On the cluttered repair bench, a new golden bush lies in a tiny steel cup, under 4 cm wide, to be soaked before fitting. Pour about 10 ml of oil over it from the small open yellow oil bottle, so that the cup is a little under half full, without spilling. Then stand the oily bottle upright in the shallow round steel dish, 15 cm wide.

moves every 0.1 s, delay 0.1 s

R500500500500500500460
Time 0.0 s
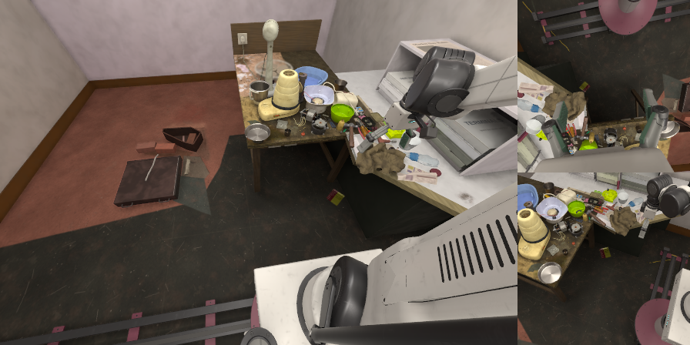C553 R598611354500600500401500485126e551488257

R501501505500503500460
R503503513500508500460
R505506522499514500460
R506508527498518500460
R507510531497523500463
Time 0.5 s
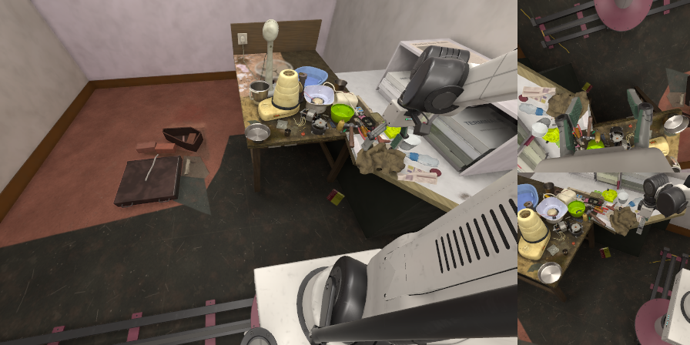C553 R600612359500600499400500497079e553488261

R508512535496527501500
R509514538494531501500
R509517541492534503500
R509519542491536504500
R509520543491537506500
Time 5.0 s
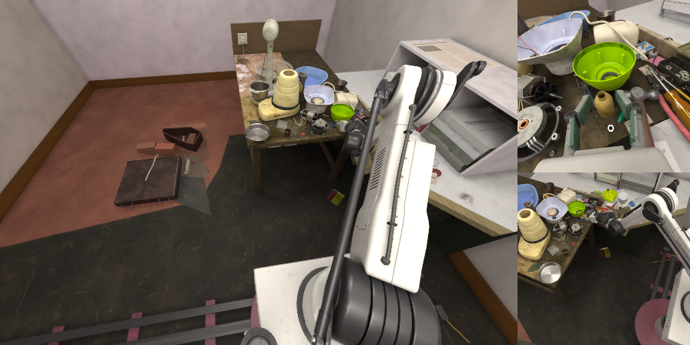C553 R622679473510550586599500489049e586560346

hold
hold
R500500499500500500479
hold
hold
hold
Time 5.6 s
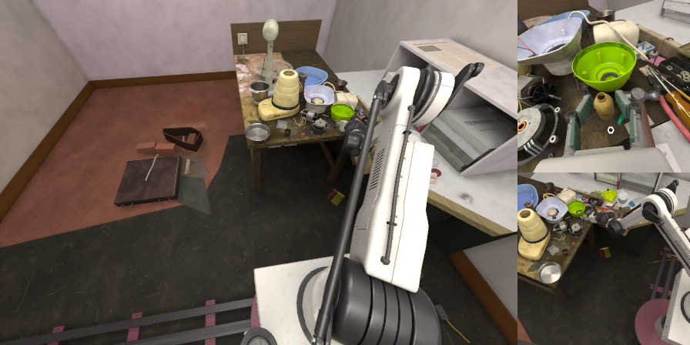C553 R622679474510550586599500489040e586561346

hold
hold
R500500500500500500492
hold
hold
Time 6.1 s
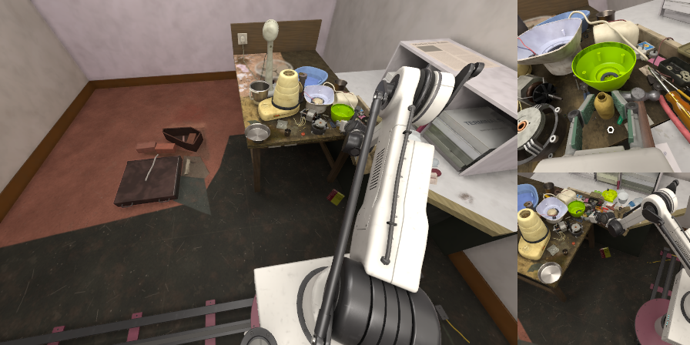C553 R622679473510550586599500489032e586561346

hold
hold
R498490498
R496479496
R491468493498497498500
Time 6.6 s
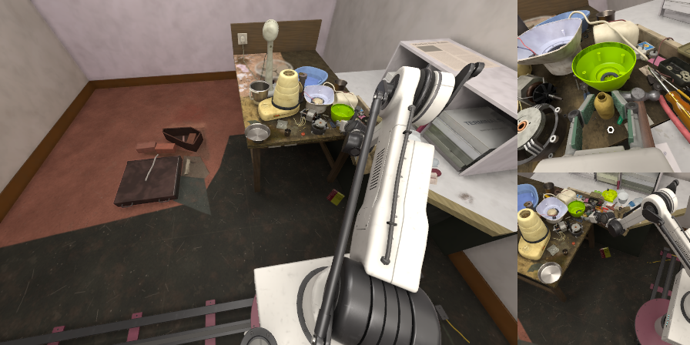C553 R622679473510550586599500489032e586560346

R485465492497494496500
R479468491494487494500
R474473492491482491500
R469479492488477489500
R464483493487474487500
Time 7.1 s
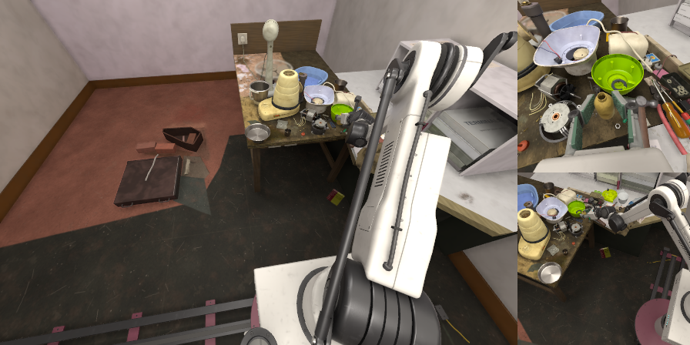C553 R615665470502555583600493502032e583546340

R461487492486472487500
R459491493486471486500
R458495493486471486500
R458498494486471486500
R457501494485471486500
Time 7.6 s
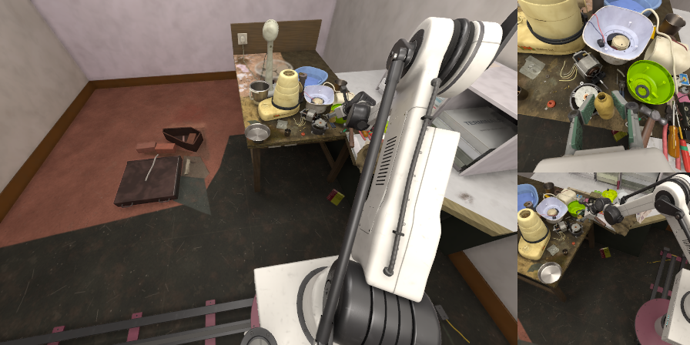C553 R598659467484573566586477545032e577537337

R457503494485471486500
R456506494485471486500
R456507494485471486500
R455509493485471486500
R455511493486472486500
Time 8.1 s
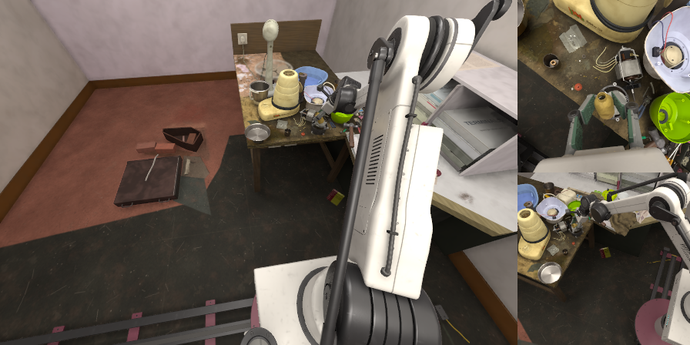C553 R578661464478590539551477583032e568537340

R457513494486473487500
R459513495487475487500
R463513494488478489500
R467512495490481490500
R472511495492484492500
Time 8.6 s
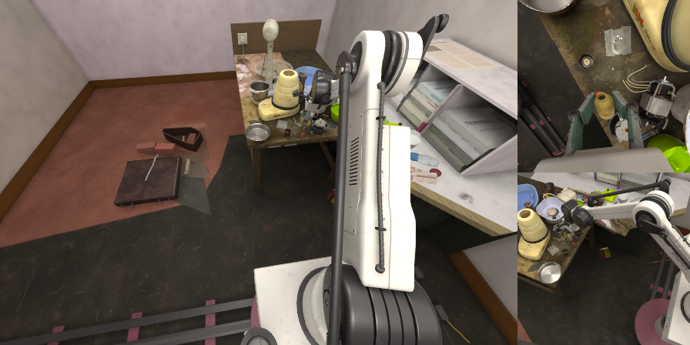C553 R559666461488599511510490599032e556544346

R477510497494487494500
R483508497495491496500
R488506498497494497500
R494504499498497498500
hold
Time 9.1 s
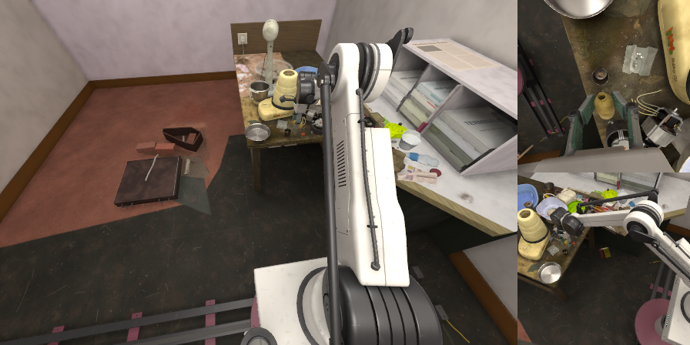C553 R549671459496600500490499600032e549550349

hold
hold
hold
hold
hold
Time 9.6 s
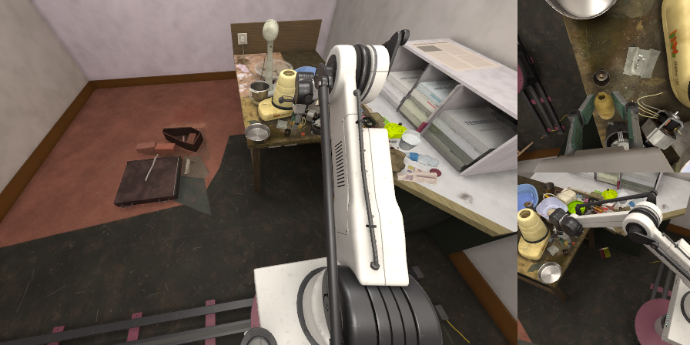C553 R549671459497600499489500599032e549550350

hold
hold
R499505499501500493500
R498510499502500486500
R497513500502500481500
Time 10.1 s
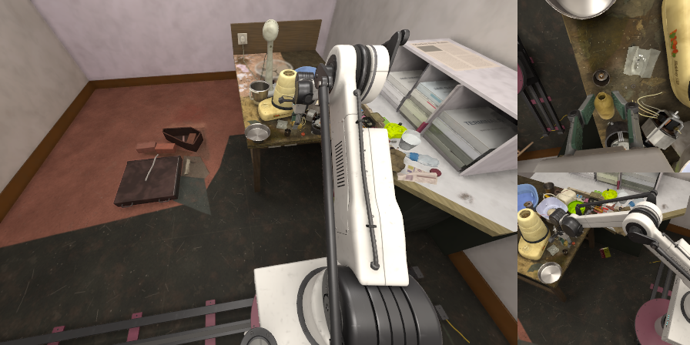C553 R549672459498600500489500599032e548550350

R498512500502500479500
R499509500502500479500
R499506500502500480500
R499502500502500482500
R499501500502500485500
